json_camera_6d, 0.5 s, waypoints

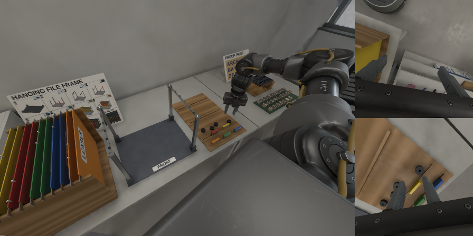R 303 -34 791, 0 69 73, 99 12 -11, 36. L -569 283 200, 0 68 73, -79 45 -42, 110. Base. Head -38 47. Camera 642, 0 -68 -73
{"right": {"position": [0.303, -0.034, 0.791], "rotation": [0.167, -0.716, 0.678, 0.986, 0.123, -0.113], "gripper": 0.036}, "left": {"position": [-0.569, 0.283, 0.200], "rotation": [0.617, 0.575, -0.537, -0.787, 0.451, -0.420], "gripper": 0.110}, "base": [0.000, 0.000, 0.000], "head": [-0.664, 0.820]}

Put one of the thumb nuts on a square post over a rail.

{"right": {"position": [0.320, 0.013, 0.838], "rotation": [0.158, -0.719, 0.676, 0.988, 0.116, -0.107], "gripper": 0.036}, "left": {"position": [-0.569, 0.283, 0.201], "rotation": [0.617, 0.575, -0.537, -0.787, 0.451, -0.421], "gripper": 0.110}, "base": [0.000, 0.000, 0.000], "head": [-0.664, 0.820]}
